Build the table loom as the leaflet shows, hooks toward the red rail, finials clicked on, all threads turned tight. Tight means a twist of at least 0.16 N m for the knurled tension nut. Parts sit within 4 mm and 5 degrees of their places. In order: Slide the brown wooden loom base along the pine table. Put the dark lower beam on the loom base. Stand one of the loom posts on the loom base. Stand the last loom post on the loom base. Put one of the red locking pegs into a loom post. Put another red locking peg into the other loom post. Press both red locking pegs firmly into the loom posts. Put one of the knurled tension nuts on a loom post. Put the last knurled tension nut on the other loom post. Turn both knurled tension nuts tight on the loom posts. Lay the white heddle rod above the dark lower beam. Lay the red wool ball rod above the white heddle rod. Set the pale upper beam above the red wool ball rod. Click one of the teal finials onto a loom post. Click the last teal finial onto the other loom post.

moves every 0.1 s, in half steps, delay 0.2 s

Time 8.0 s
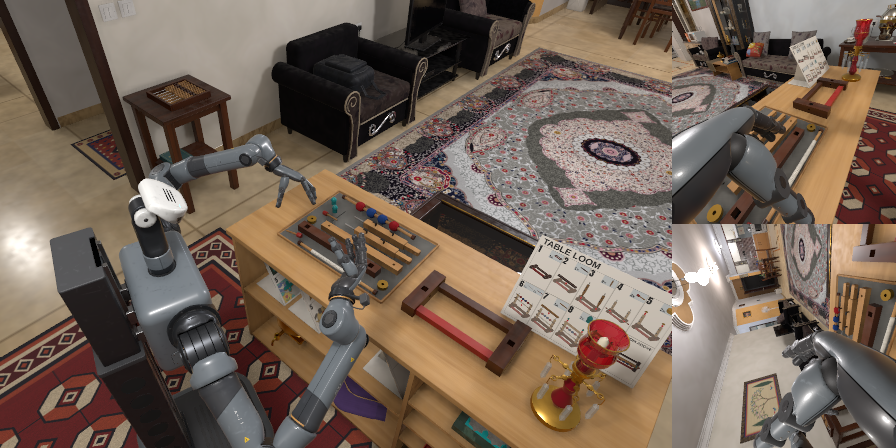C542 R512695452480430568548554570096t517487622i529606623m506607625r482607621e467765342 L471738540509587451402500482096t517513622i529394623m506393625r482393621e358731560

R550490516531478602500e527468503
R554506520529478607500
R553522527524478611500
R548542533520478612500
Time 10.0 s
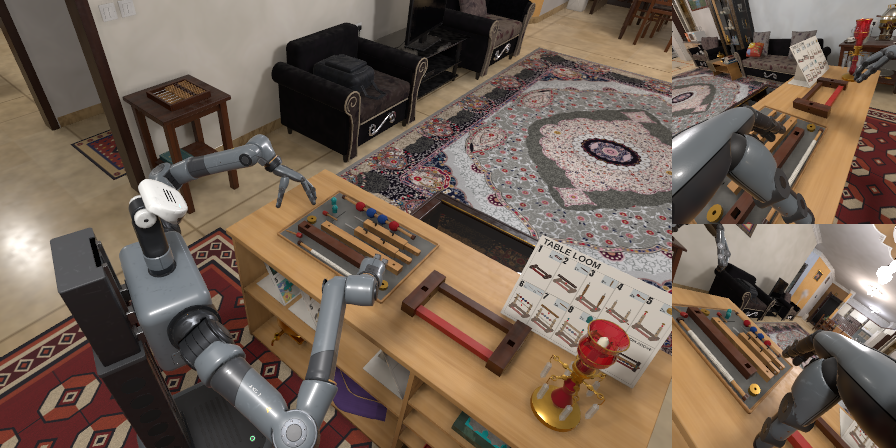C542 R528746460497594533542471586096t517487622i529606623m506607625r482607621e484737346 L471738540509587451402500482096t517513622i529394623m506393625r482393621e358731560

R485480478495516538500
R487482481497512531500
R488486485496508525500
R490490491498506518500
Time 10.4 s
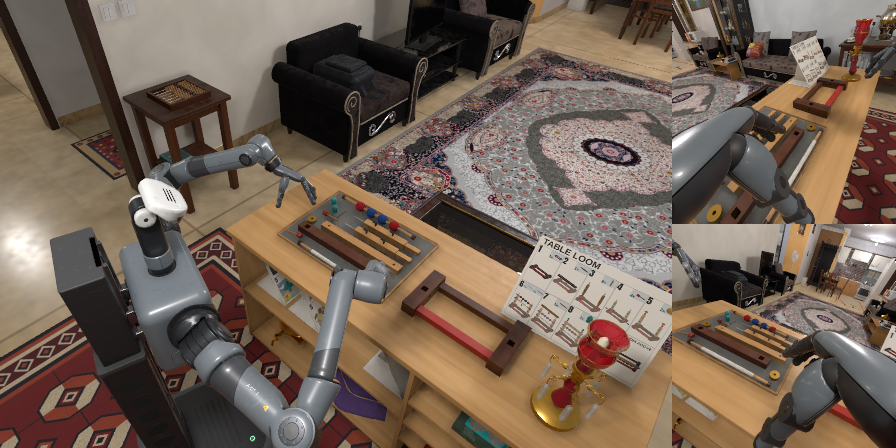C542 R524741455471590532561492579096t517487622i529606623m506607625r482607621e483734345 L471738540509587451402500482096t517513622i529394623m506393625r482393621e358731560

R494496496499504509500
R497500497
hold
hold
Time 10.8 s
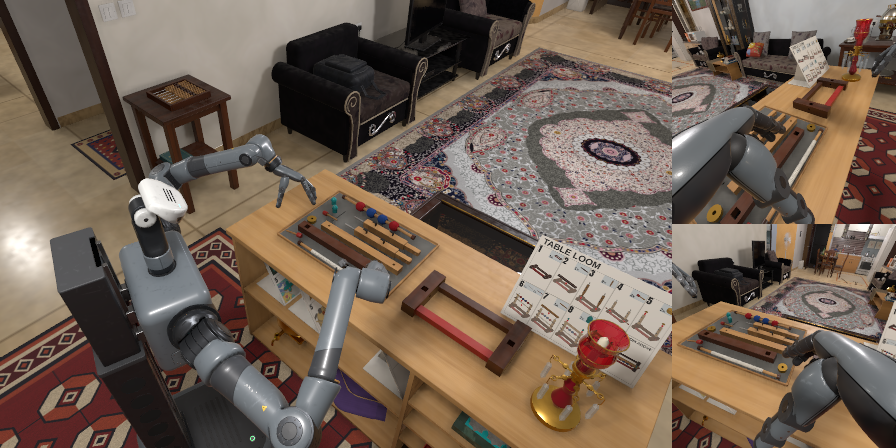C542 R522738453462587532564500576096t517487622i529606623m506607625r482607621e483733345 L471738540509587451402500482096t517513622i529394623m506393625r482393621e358731560

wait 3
R500504500
hold
hold
R500502500
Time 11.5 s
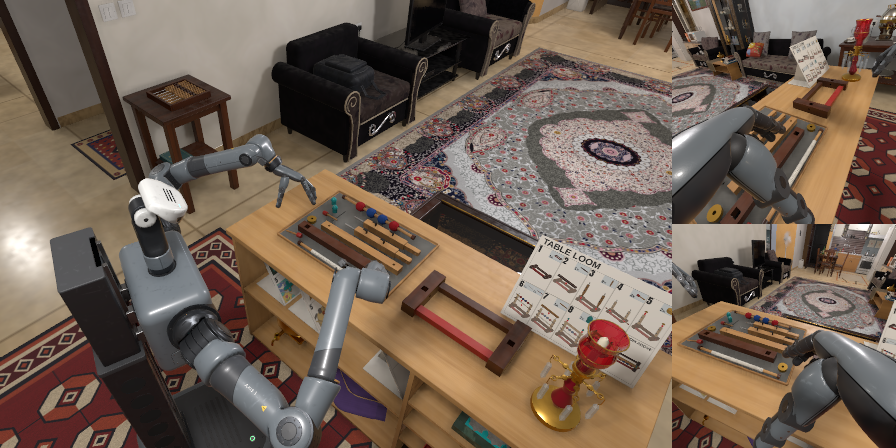C542 R522739453462587532564500577096t517487622i529606623m506607625r482607621e483733345 L471738540509587451402500482096t517513622i529394623m506393625r482393621e358731560

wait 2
Rr500495501
Rr502473499
Rr505441478
Rr504441453
Rr502464448
hold
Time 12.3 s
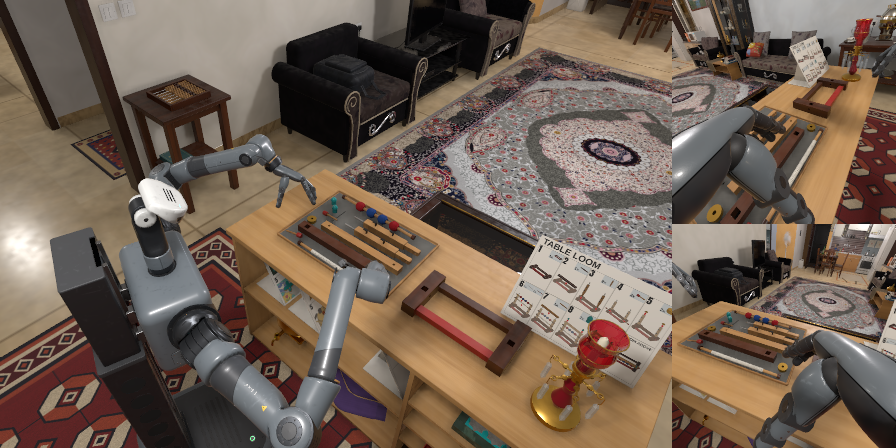C542 R522739453462587532564500577096t517487622i529606623m506607625r486561612e483733345 L471738540509587451402500482096t517513622i529394623m506393625r482393621e358731560

hold
hold
L466478500489506493500t500496501i500504501m500504500r500505500
L430452502477512485500t500491502i499509501m500510500r501510500e445518484
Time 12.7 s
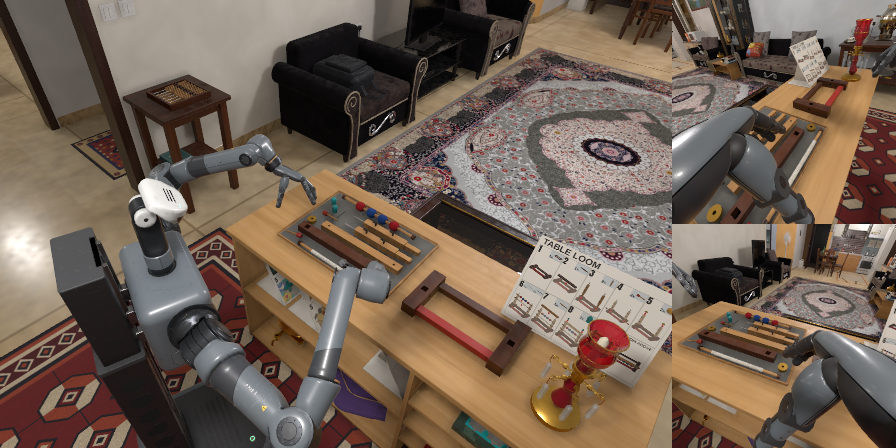C542 R522739453462587532564500577096t517487622i529606623m506607625r487540567e483733345 L471738540509587451402500482096t517513622i529394623m506393625r482393621e358731560

L417442501474514482500t500490501i499511501m500512500r501512500
L417444501474514482500t500488501i499512500m500512500r501512500
L420444502474514482500t500488500i499512500m500512500r501512500
L426448502475514484500t500489500i499511500m500512500r501511500
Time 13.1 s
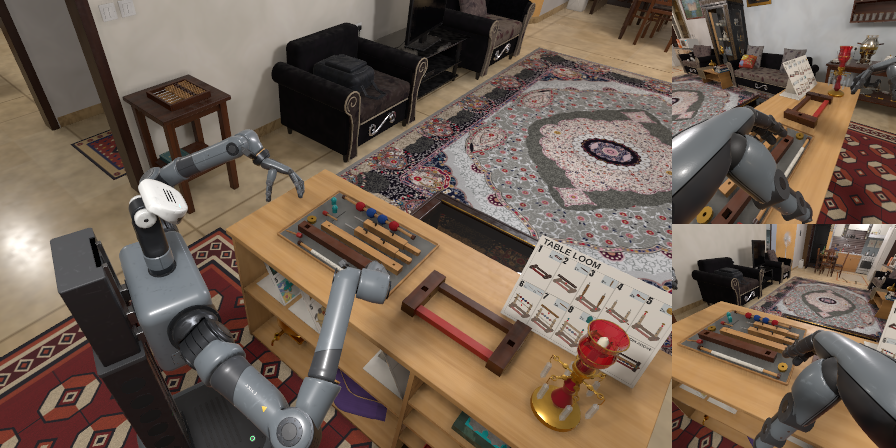C542 R522738453462587532564499577096t517487622i529606623m506607625r487540567e483733345 L458728540514577438401509489083t517503624i528405625m506404625r483404621e347739556

L452468503484510491500t500497500i500502500m500501500r501506500
Lt500488500i500507500m500503500r500504500
Lt500497500i500502500m500503500
L501502497t500494500i500504500m500504500
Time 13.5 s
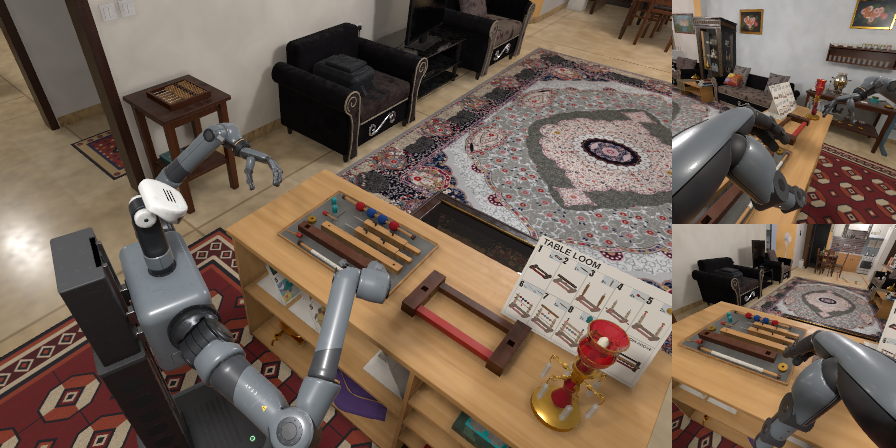C542 R522739453462587532564499577096t517487622i529606623m506607625r487540567e483733345 L445718540517566427402518494063t517493624i527415625m506413625r484416621e345748554

Lt500502500i500499500
Lm500501500 B500500505
B500500515
B500500527
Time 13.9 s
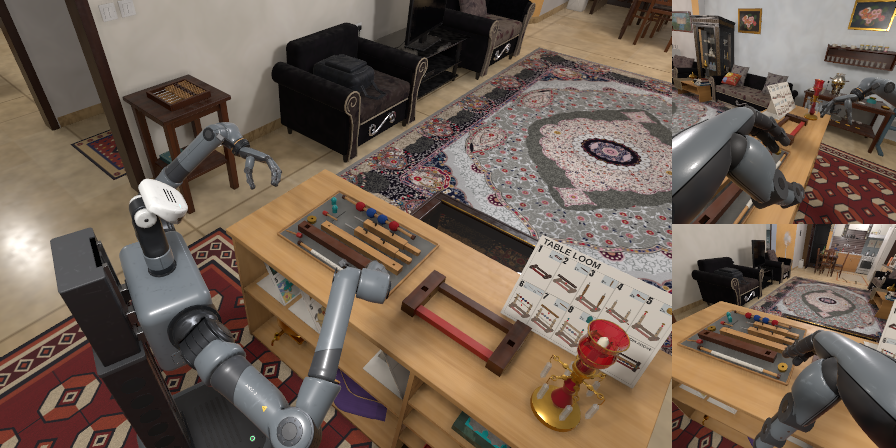C542 R522739453462587532564500577096t517487622i529606623m506607625r487540567e484733345 L445718540516566427402517494054t517488624i527418625m506417625r484417621e345748554

R499502503 B500500538
L497502503 B500500546
R499502503 B500500554
B500500561
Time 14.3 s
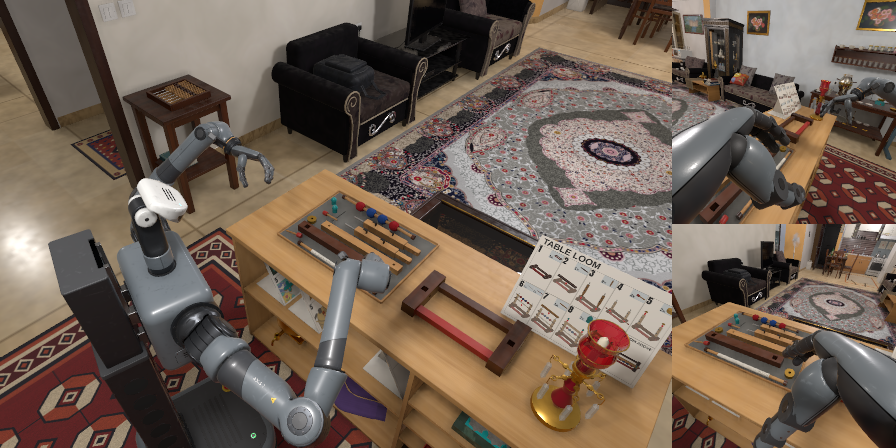C542 R520739465460587529557499582096t517487622i529606623m506607625r487540567e492733356 L436718545522566428403517486055t517489624i527417625m506417625r484417621e333747549

R498502501 L497504499 B500500567
R498502501 B500500572
R498502501498498501500 L498502501 B500500576
B500500579
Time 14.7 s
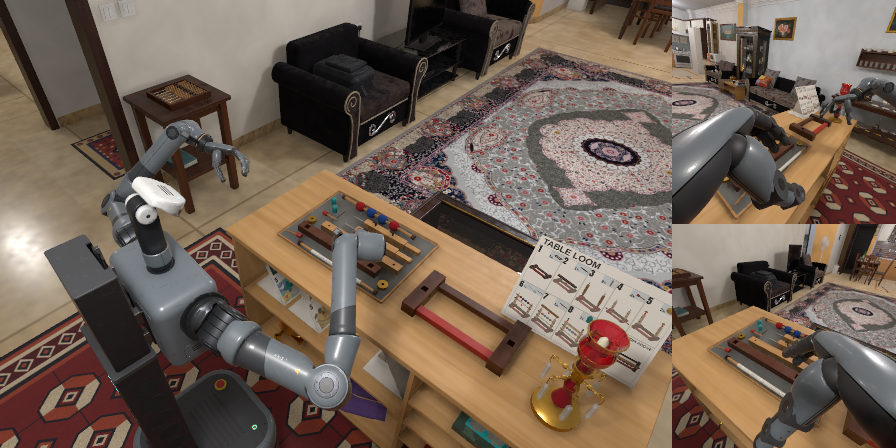C542 R511739490455587521541500591096t517487622i529606623m506607625r487540567e505733379 L413718552535566434407517468055t517489624i527417625m506417625r484417621e310748536

R500502500500500500500 B500500580
B500500579
B500500576
L499502498 B500500573
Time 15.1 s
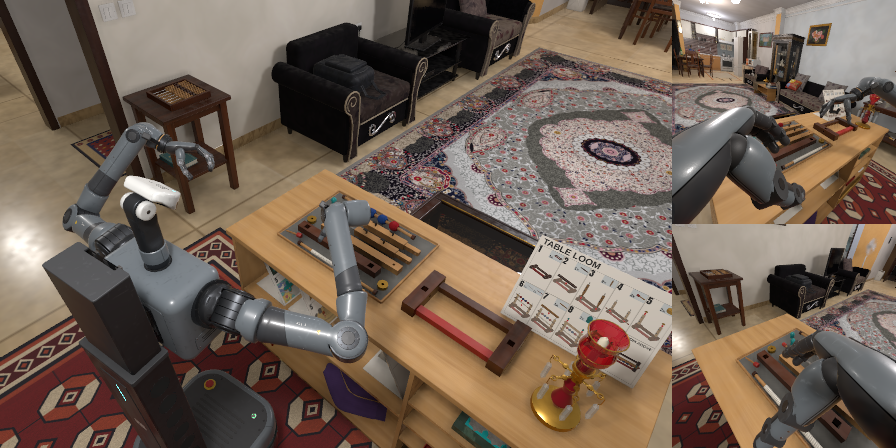C542 R493739519451587508517500599096t517487622i529606623m506607625r487540567e514733410 L383718556550566444417517446055t517489624i527417625m506417625r484417621e287748515

B500500567
B500500561
L502502499 B500500554
R501502497 B500500545
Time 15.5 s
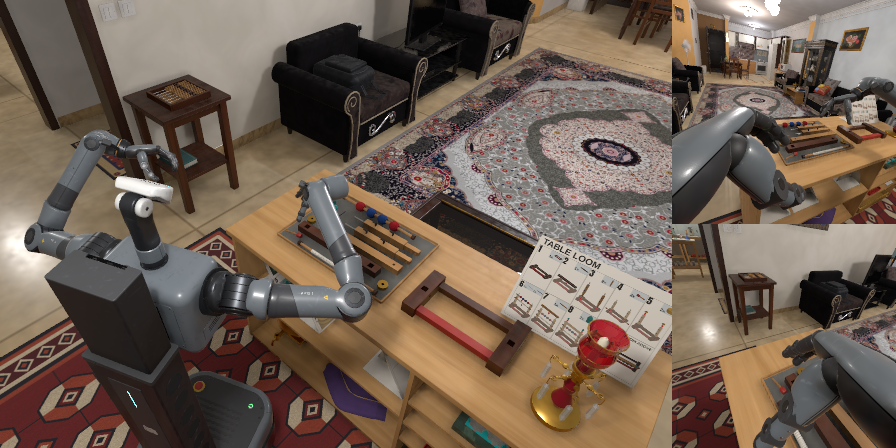C542 R471739540450587497495500600096t517487622i529606623m506607625r487540567e515733438 L356718553561566456431517430055t517489624i527417625m506417625r484417621e272748493

B500500536
B500500526
B500500516
R504502499 L504502500
